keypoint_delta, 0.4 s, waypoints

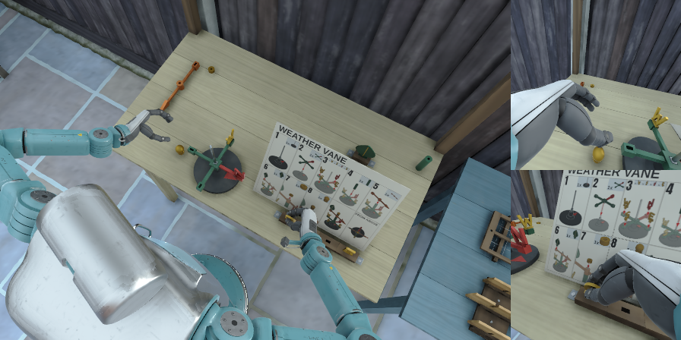R 102 1209 288, -49 82 30, 51 -1 86, 3, tips 15 35 125, 24 53 126, 6 53 126. L -299 1114 563, 76 65 -1, -1 0 -100, 56, tips 15 -11 124, 21 -82 126, 4 -83 125. Base. Camera 1266, -1 94 35, 100 1 0

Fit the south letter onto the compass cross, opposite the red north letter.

R500496500503501504498501496t501514494i498495497m499493497 L499501501501498496501498505t500500500i500499500m500500500 B500500500
